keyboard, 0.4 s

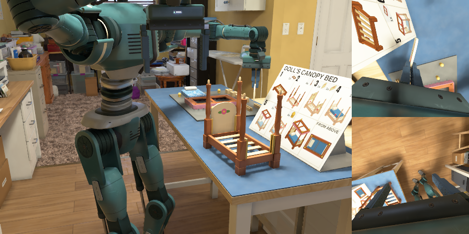R -2 101 679, 0 100 0, -98 0 -22, 110. L 333 285 1343, 0 100 1, -96 0 27, 4. Base. Camera 462, 0 30 95, 100 1 0

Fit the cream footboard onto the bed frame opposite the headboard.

L> a7 r31 s92 e13 x4
